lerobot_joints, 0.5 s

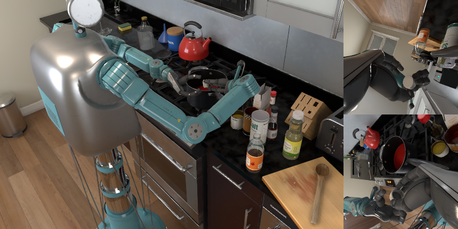R joints 32 31 -5 80 94 -100 60, 441 -205 1227, -44 90 -3, 59 27 -76, 26, tips 15 25 125, 21 66 126, 4 66 126. L joints 59 18 -91 98 -36 0 -26, 414 -169 1217, 64 -74 22, 59 66 47, 54, tips 15 -13 124, 21 -82 125, 4 -82 125. Torso joints 536. Camera -377 -1111 1993, 45 66 -60, 79 -60 -7
{"right_j1.pos": 32.3, "right_j2.pos": 30.9, "right_j3.pos": -5.0, "right_j4.pos": 79.9, "right_j5.pos": 93.8, "right_j6.pos": -100.4, "right_j7.pos": 59.6, "right_grip.pos": 27, "right_thumb_x.pos": 14.8, "right_thumb_y.pos": 25.4, "right_thumb_z.pos": 124.6, "right_index_x.pos": 21.2, "right_index_y.pos": 65.9, "right_index_z.pos": 125.8, "right_middle_x.pos": 3.9, "right_middle_y.pos": 66.3, "right_middle_z.pos": 125.6, "left_j1.pos": 59.1, "left_j2.pos": 18.3, "left_j3.pos": -90.5, "left_j4.pos": 97.5, "left_j5.pos": -35.8, "left_j6.pos": -0.2, "left_j7.pos": -26.5, "left_grip.pos": 56, "left_thumb_x.pos": 15.2, "left_thumb_y.pos": -12.6, "left_thumb_z.pos": 124.2, "left_index_x.pos": 21.1, "left_index_y.pos": -81.6, "left_index_z.pos": 125.1, "left_middle_x.pos": 4.2, "left_middle_y.pos": -81.8, "left_middle_z.pos": 125.1, "t1.pos": 535.9}

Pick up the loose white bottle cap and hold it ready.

{"right_j1.pos": 33.1, "right_j2.pos": 31.1, "right_j3.pos": -5.8, "right_j4.pos": 78.9, "right_j5.pos": 95.0, "right_j6.pos": -100.4, "right_j7.pos": 59.5, "right_grip.pos": 12, "right_thumb_x.pos": 16.0, "right_thumb_y.pos": 38.7, "right_thumb_z.pos": 121.6, "right_index_x.pos": 20.5, "right_index_y.pos": 55.4, "right_index_z.pos": 122.8, "right_middle_x.pos": 4.1, "right_middle_y.pos": 62.0, "right_middle_z.pos": 124.3, "left_j1.pos": 59.6, "left_j2.pos": 17.7, "left_j3.pos": -90.7, "left_j4.pos": 97.0, "left_j5.pos": -35.5, "left_j6.pos": -0.2, "left_j7.pos": -26.3, "left_grip.pos": 52, "left_thumb_x.pos": 15.2, "left_thumb_y.pos": -16.6, "left_thumb_z.pos": 124.3, "left_index_x.pos": 21.1, "left_index_y.pos": -77.6, "left_index_z.pos": 125.1, "left_middle_x.pos": 4.2, "left_middle_y.pos": -77.8, "left_middle_z.pos": 125.1, "t1.pos": 535.1}
